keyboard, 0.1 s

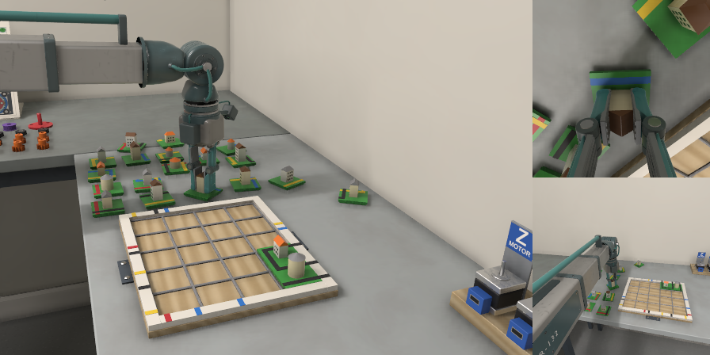R -113 378 895, 0 100 0, 88 0 -47, 17. Base. Camera 404, 1 38 93, 100 -2 0

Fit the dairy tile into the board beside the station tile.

> r8 x17
